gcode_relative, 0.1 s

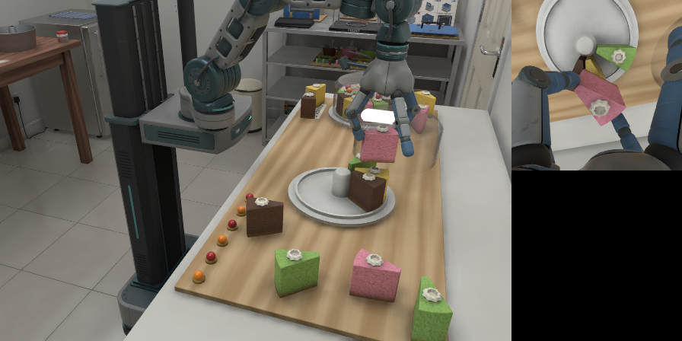R 591 -235 188, 0 -1 -100, 86 51 0, 70, tips 0 -45 157, 115 0 145, 0 44 157, -119 0 143. Base. Camera 619 -1132 574, -28 82 -49, 95 33 0

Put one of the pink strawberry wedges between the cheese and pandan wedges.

G91 G1 X0.1 Y7.5 Z-3.4 A0.0 B0.0 C0.0 S54.8
